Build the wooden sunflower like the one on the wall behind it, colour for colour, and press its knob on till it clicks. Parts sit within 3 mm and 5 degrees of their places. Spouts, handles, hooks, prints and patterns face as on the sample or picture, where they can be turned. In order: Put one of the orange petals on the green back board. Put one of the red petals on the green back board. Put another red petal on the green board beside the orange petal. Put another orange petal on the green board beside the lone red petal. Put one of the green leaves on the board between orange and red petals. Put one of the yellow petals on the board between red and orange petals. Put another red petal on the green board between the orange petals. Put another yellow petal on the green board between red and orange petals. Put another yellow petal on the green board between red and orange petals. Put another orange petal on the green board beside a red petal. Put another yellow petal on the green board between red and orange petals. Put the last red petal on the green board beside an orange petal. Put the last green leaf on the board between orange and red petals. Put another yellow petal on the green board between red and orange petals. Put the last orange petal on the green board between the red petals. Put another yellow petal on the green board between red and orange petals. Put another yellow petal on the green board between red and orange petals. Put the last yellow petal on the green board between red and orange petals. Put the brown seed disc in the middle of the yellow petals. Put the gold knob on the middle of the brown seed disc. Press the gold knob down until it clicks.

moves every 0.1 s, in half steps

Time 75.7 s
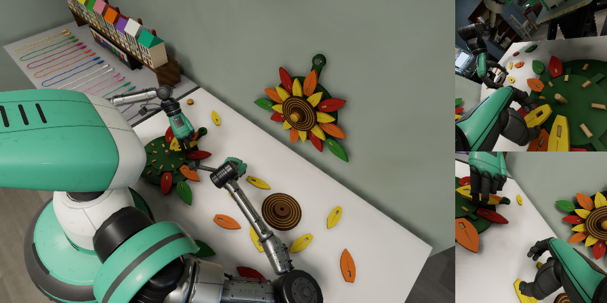C552 R499695374500600501527499596051t515513625i524580626m506580626r490541566l479539559e534656275 L453698414511599503454502589031t514478624i524433625m506432625r490457556l478458551e359660418

hold
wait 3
L502502499
L502504499
L502506499499498503500t501487498i499505499
L500506500
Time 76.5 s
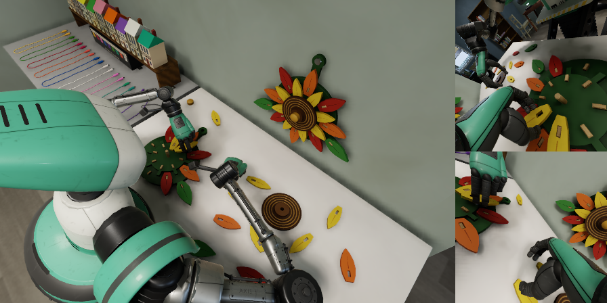C552 R499695374500600501527499596051t515513625i524580626m506580626r490541566l479539559e534656275 L453699414510599503454502589031t514478624i524433625m506432625r490457556l478458551e360661418

L500508500
L500508500
L500508500
L500508500
L499506498
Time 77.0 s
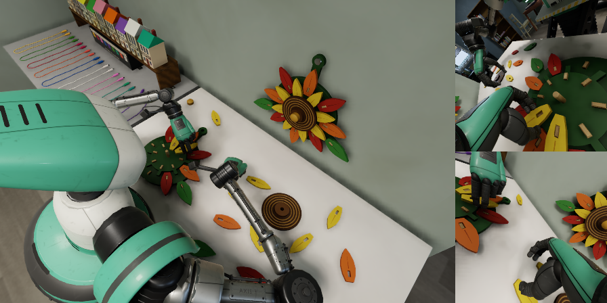C552 R499695374500600501527499596051t515513625i524580626m506580626r490541566l479539559e534656275 L453701414510599503454502589031t514478625i524433625m506432625r490457556l478458551e360661418

hold
L500500500
L500500500
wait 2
Rt500502500i500499500m500499500 L500502500t501493499i500503500m500504499
Rt500507499i500497499m500497499r500500499l500500499 L500506500t501500500i500501500m500501500
